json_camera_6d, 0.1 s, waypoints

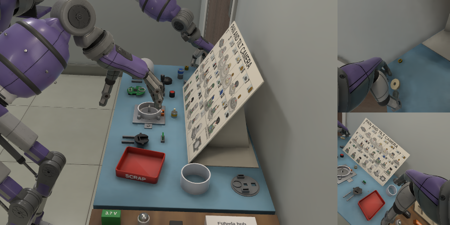R -86 -28 779, -5 83 55, 98 -5 17, 96, tips 15 -12 123, 21 106 124, 4 106 125, -13 107 122. L 146 -176 1415, -6 83 55, -99 0 -10, 30, tips 16 -16 108, 16 -77 108, 6 -44 74, -10 -40 66. Base. Camera 633, 6 -83 -55
{"right": {"position": [-0.086, -0.028, 0.779], "rotation": [-0.174, -0.551, 0.816, 0.983, -0.053, 0.174], "gripper": 0.096, "thumb": [0.015, -0.012, 0.123], "index": [0.021, 0.106, 0.124], "middle": [0.004, 0.106, 0.125], "ring": [-0.013, 0.107, 0.122]}, "left": {"position": [0.146, -0.176, 1.415], "rotation": [0.081, 0.557, -0.827, -0.995, -0.005, -0.101], "gripper": 0.030, "thumb": [0.016, -0.016, 0.108], "index": [0.016, -0.077, 0.108], "middle": [0.006, -0.044, 0.074], "ring": [-0.010, -0.040, 0.066]}, "base": [0.000, 0.000, 0.000]}

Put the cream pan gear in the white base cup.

{"right": {"position": [-0.086, -0.027, 0.778], "rotation": [-0.182, -0.550, 0.815, 0.982, -0.059, 0.179], "gripper": 0.096, "thumb": [0.015, -0.012, 0.123], "index": [0.021, 0.106, 0.124], "middle": [0.004, 0.106, 0.125], "ring": [-0.013, 0.107, 0.122]}, "left": {"position": [0.146, -0.166, 1.421], "rotation": [0.081, 0.557, -0.827, -0.995, -0.003, -0.100], "gripper": 0.025, "thumb": [0.016, -0.019, 0.107], "index": [0.016, -0.074, 0.107], "middle": [0.006, -0.044, 0.073], "ring": [-0.010, -0.040, 0.065]}, "base": [0.000, 0.000, 0.000]}
